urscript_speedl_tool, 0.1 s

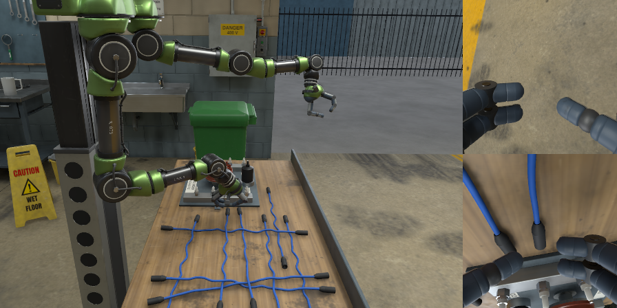R -5 693 1212, -8 91 40, -100 -9 3, 30, tips 0 -24 130, 12 23 130, -12 23 130. L 428 387 1482, 54 73 -43, -82 56 -8, 29, tips 0 24 130, 12 -23 131, -12 -23 131. Base. Camera 750, 0 36 93, 100 -1 0

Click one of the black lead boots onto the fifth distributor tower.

speedl(in_tool([-0.008, -0.012, 0.086, 0.02, 0.06, 0.00]), a=5) # right
rq_move(194) # right
set_thumb([0.000, 0.000, 0.000]) # right
set_index([0.000, 0.000, 0.000]) # right
set_middle([0.000, 0.000, 0.000]) # right
speedl(in_tool([0.000, 0.000, 0.000, 0.00, 0.00, 0.00]), a=5) # left
rq_move(195) # left
set_thumb([0.000, 0.000, 0.000]) # left
set_index([0.000, 0.000, 0.000]) # left
set_middle([0.000, 0.000, 0.000]) # left
set_base([0.000, 0.000, 0.00])
